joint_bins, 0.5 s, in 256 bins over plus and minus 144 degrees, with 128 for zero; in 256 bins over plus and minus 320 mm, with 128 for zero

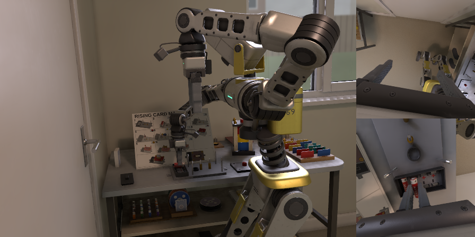R joints 58 76 -85 128 -113 75 -131, 302 -292 816, 1 0 -100, -11 99 0, 13. L joints 7 121 29 120 -45 101 -139, 269 301 1179, 0 0 -100, 0 -100 0, 110. Torso joints 401. Base. Camera 338 1072 1293, -3 -98 -19, -100 4 -6

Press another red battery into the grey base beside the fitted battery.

127 127 127 127 127 127 128 0 128 128 128 128 128 128 128 255 128 128 128 128
